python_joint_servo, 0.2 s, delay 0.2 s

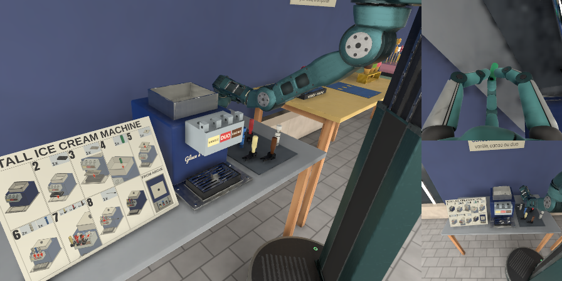R joints 45 44 49 -44 -62 -97, 474 -501 792, 21 -27 -94, 38 91 -18, 9, tips 0 -12 151, 12 7 151, -11 7 151. Torso joints 600. Base. Camera 432 731 1312, 4 -88 -47, -100 -8 5
arm.servo_j([0.788, 0.774, 0.856, -0.773, -1.085, -1.693])
arm.gripper.move(0.009)
arm.move_thumb(0.000, -0.012, 0.151)
arm.move_index(0.012, 0.007, 0.151)
arm.move_middle(-0.011, 0.007, 0.151)
torso.move(0.600)
base.move(0.000, 0.000, 0.000)

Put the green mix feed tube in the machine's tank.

arm.servo_j([0.788, 0.772, 0.856, -0.774, -1.084, -1.692])
arm.gripper.move(0.027)
arm.move_thumb(0.000, 0.015, 0.132)
arm.move_index(-0.022, -0.013, 0.122)
arm.move_middle(0.022, -0.013, 0.121)
torso.move(0.608)
